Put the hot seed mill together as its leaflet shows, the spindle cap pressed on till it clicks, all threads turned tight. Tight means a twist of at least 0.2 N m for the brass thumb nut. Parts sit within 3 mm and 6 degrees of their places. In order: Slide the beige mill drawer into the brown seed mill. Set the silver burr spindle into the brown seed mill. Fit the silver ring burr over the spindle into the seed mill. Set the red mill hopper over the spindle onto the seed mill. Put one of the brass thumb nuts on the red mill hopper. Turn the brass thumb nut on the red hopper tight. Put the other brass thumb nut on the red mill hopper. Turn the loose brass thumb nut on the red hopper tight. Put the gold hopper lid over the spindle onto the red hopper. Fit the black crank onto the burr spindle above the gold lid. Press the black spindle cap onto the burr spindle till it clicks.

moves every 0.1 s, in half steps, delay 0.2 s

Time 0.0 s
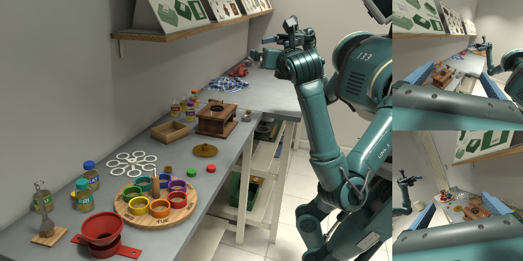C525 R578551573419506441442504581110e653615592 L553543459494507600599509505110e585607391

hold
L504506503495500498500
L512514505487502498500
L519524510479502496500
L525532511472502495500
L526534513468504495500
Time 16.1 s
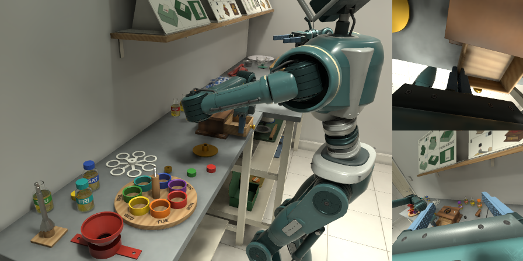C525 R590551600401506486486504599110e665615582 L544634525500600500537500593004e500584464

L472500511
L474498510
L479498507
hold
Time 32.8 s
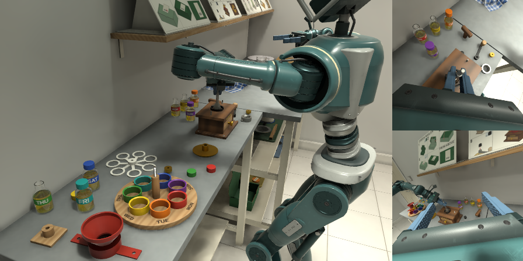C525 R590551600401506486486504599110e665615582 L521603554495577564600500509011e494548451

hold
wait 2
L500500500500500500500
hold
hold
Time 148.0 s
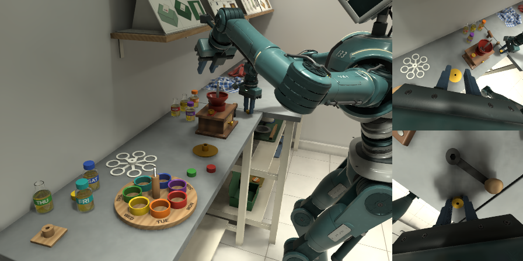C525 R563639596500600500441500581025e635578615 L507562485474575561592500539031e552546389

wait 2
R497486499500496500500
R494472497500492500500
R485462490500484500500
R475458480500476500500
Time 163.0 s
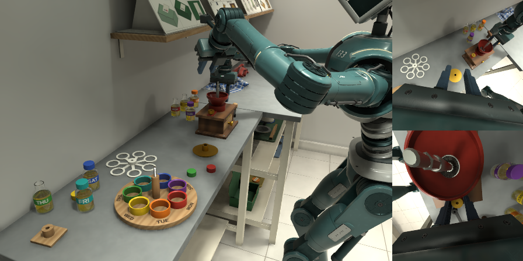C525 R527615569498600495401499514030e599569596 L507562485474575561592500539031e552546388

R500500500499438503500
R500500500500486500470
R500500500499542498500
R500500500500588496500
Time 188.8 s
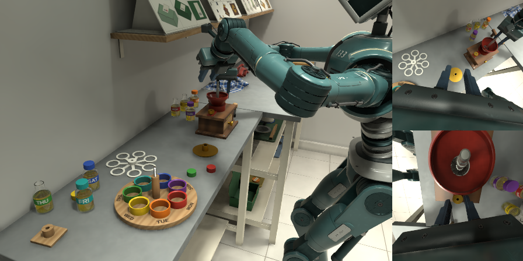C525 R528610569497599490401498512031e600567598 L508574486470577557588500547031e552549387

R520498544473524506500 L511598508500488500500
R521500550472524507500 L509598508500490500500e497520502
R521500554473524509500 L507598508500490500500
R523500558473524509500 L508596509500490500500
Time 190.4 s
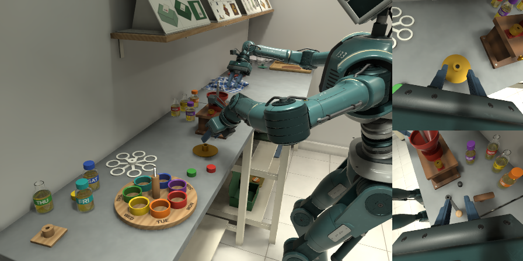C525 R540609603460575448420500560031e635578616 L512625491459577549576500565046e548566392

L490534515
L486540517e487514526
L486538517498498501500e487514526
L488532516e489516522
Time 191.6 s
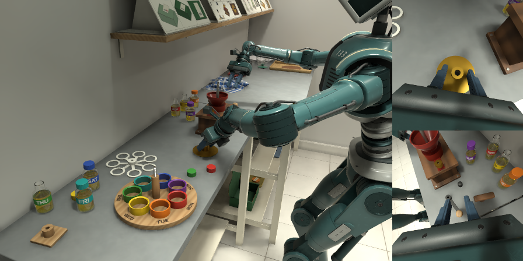C525 R540609603460575448420500560031e635577615 L508637497458577548576500565040e544571400

hold
hold
hold
hold
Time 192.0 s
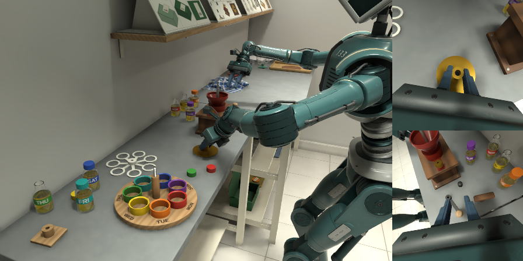C525 R540609603460575448420500560031e635577615 L508637497458577548576500565025e544571400

L502480503500502500500
L508456509501504502500
L514434522501504502500
L526422534500504500500e487464514
L532416544500504500500
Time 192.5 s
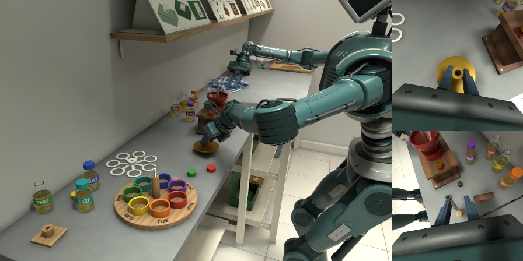C525 R540609603460575448420500560031e635577615 L509628499459576550577500564025e544568400

L532416549
L532420553
L532424558
Re500500500 L533426562e478462558
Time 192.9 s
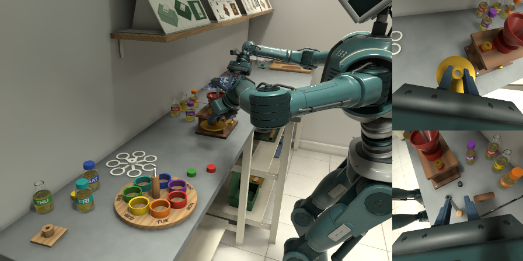C525 R540609603460575448420500560031e635577615 L516610509459576550578501562025e540561407

L535428565502502499500e481460564
L536432567e485462571
L536436567e488462573
L533438566
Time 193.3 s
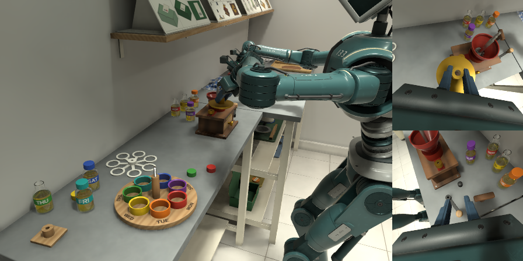C525 R540609603460575448420500560031e635577615 L524595523460576551579500562025e535553421

L530442561
L522454547
L516470532
L509484516
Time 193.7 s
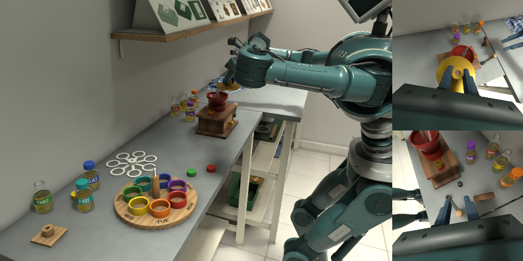C525 R540609604460575448420500560031e635577615 L530583536460576550579500562025e535545435

hold
hold
hold
hold
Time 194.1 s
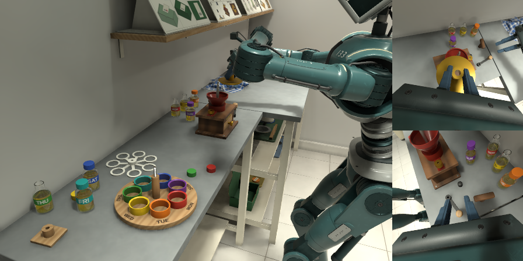C525 R540609603460575448420500560031e635577615 L531581538460576551579500562025e535544438

L486502517
L473502534
L465504545
L464504546498502501500
L466504542
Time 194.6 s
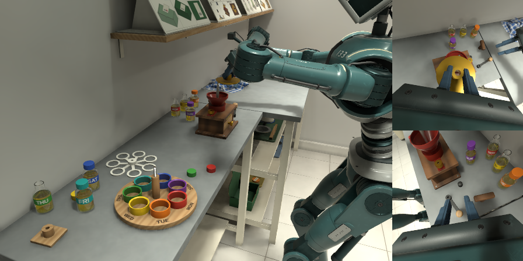C525 R540609603460575448420500560031e635577615 L527581543460576551579500562025e535545443

L472508536
L483518523
L492526509
L498530501
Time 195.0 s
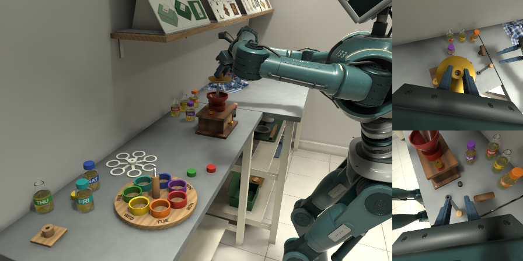C525 R540609603460575448420500560031e635577615 L521583552460577550579501561025e536547450

L500532500
L500530500e499508503
L500528500
L500528500
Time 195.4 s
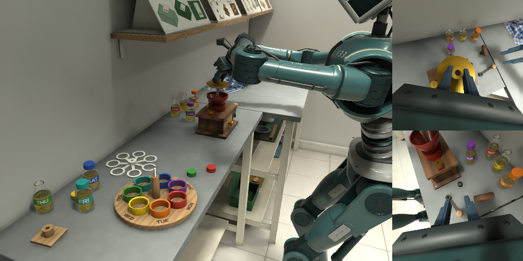C525 R540609603460575448420500560031e635577615 L520590552460577550579501561025e535550450

L499530498
L500524500
L500520500
L502518499
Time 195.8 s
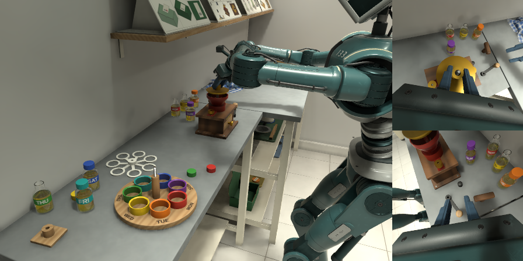C525 R540609603460575448420500560031e635577615 L520596552460577550579501561025e535553450

L502516499
L500508500
L500504500
hold
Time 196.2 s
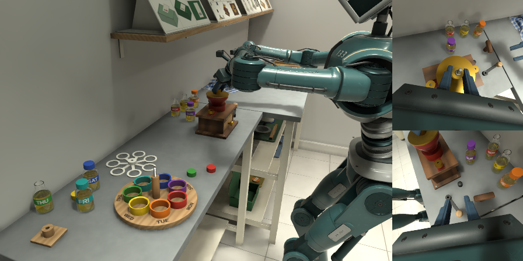C525 R540609603460575448420500560031e635577615 L520600552460577551579501561025e535555450

hold
L500500500
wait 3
L500500500500500500517
hold
hold
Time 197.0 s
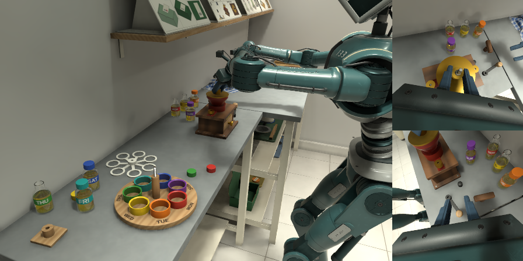C525 R540609603460575448420500560031e635577615 L520600552460577551579501561027e535555450

hold
hold
hold
R501506493502508499500 L507490492
R503516485502518499500 L512480480
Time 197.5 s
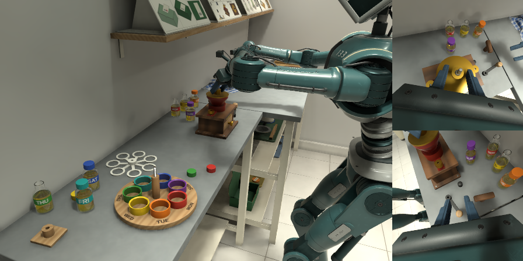C525 R540609603460575448420500560031e635577615 L520600552460577551579501561042e535555450

R505524476503526498500 L513480465
R506528474503534496500 L509490451
R507528471501536497500 L503502432
R508526470502536499500 L496510415
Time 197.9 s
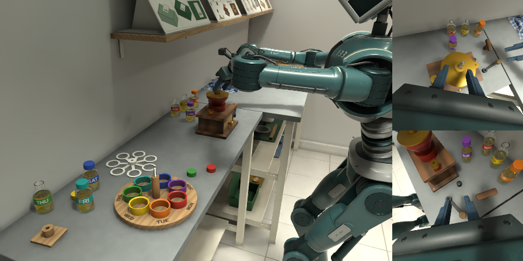C525 R541614599453577458433500574031e642578617 L523596545460577551579501561042e534553443

R509526472502536499500 L490518409
R510524474501538497511 L486526409500500500500e511510409
R510520476501538497500 L478534412e517510408
R511516478502538499500 L473538414500498500500
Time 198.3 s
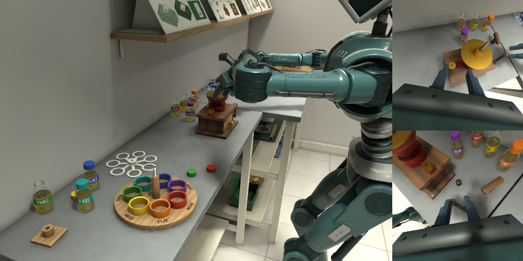C525 R543619593444578473456500590034e648578618 L521600526460576551579501561042e535555423

R512516480500538500500 L471538420
R513512481499538498500 L474534430501500502500
R514512483501536497500 L479528446
R512510484501536497500 L482518464
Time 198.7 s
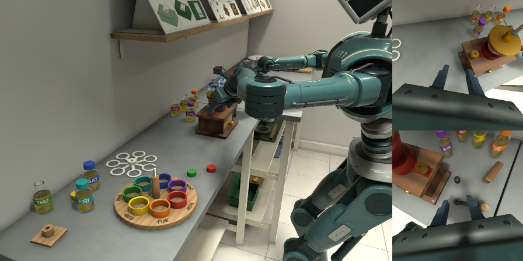C525 R546623588439579490483500599042e650579618 L515608508459576551579501562042e540560405

R508512489499536498500 L490510483
R503512494499534498500
R502508499499528498500
R500506500500518500500
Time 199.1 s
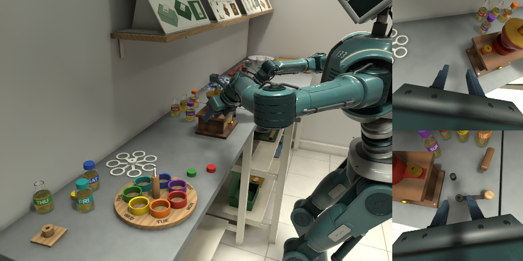C525 R547625585440580506510500600042e647583616 L513610503459576551579501561042e543561401

R500504500500508500500
hold
hold
R491518500500502500500
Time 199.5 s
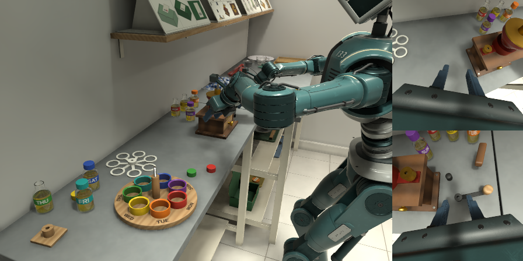C525 R548626585441580511518500598042e646585615 L513610504459576551579501562042e542561401

R483536503
R479542503
R479538503
R483534503
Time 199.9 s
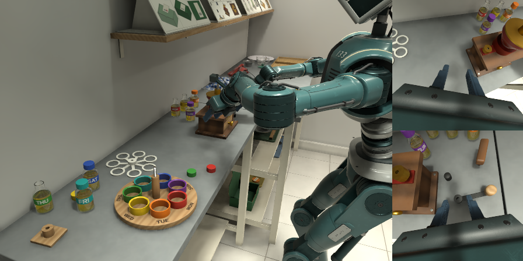C525 R544632586441580511519500598042e644588614 L513610504459576551579501562042e542561401

R488526502500502500500
R492514502
hold
hold
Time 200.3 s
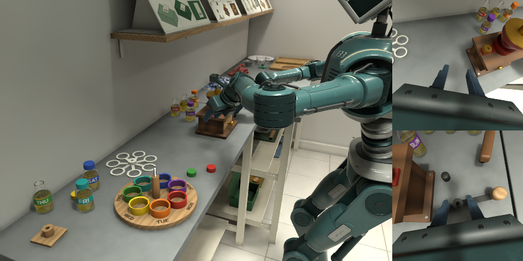C525 R541638586441580512520500598042e641591612 L513610504459576551579501562042e542561401

R500500500500500500460
R500500500500500500460
R500500500500500500460
hold
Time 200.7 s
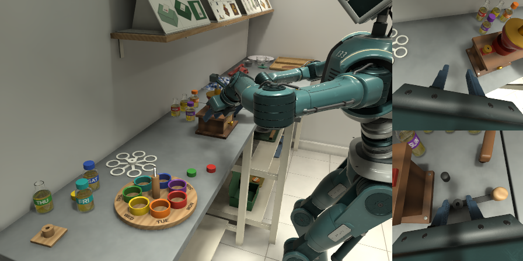C525 R541638586441580512520500598031e641591612 L513610504459576551579501562042e542561401

hold
hold
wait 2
R500478500e498486505
R501454497501504502500e495480507
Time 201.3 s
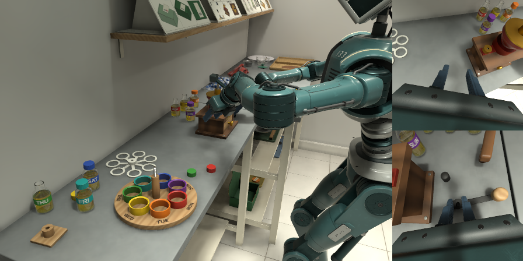C525 R541638586441580512520500598020e641591612 L513610504459576551579501562042e542561401

R500430491501506502500
R498416480501508502500
R495410471501510502500
R492410465500508500500
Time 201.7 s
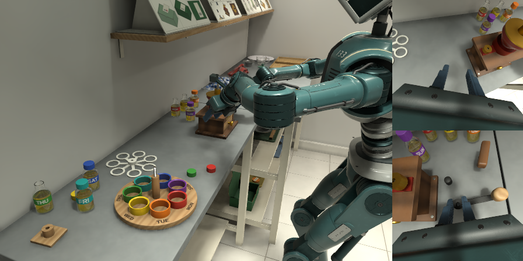C525 R541626585441579514523500597020e639586613 L513610504459576551579501562042e542561401

R487414457499508498500
R483418450500508500500
R481424442500506500500
R478430437500506500500
